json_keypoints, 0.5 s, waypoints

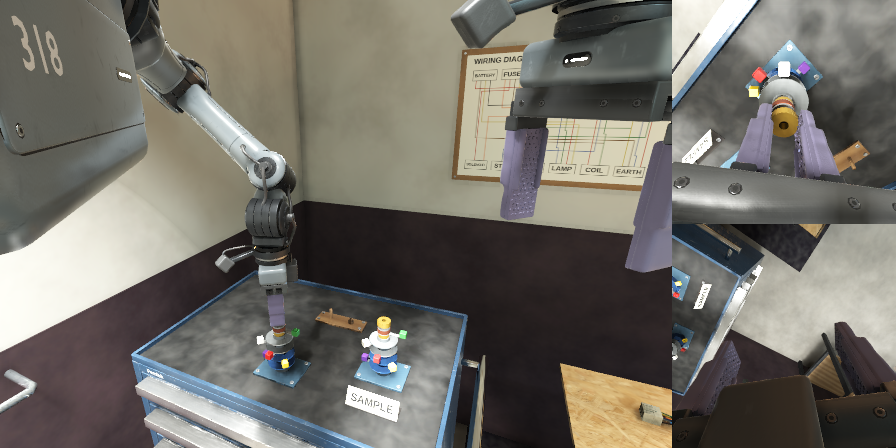R 386 -64 455, 0 0 -100, 0 -100 0, 94. L 215 382 137, 0 0 -100, 14 99 0, 24. Base. Camera 149 -244 542, 28 90 -33, 95 -31 -3
{"right": {"points": [386.4, -64.3, 574.8, 386.4, -7.3, 454.8, 386.3, -121.3, 454.8]}, "left": {"points": [215.1, 381.6, 257.4, 218.1, 404.0, 137.5, 211.8, 360.1, 137.3]}, "base": [0.0, 0.0, 0.000]}

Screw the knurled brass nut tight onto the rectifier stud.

{"right": {"points": [386.6, -64.4, 574.9, 386.6, -7.4, 454.9, 386.5, -121.4, 454.9]}, "left": {"points": [214.8, 380.8, 257.3, 224.6, 384.7, 137.4, 205.5, 377.9, 137.3]}, "base": [0.1, 0.1, 0.000]}
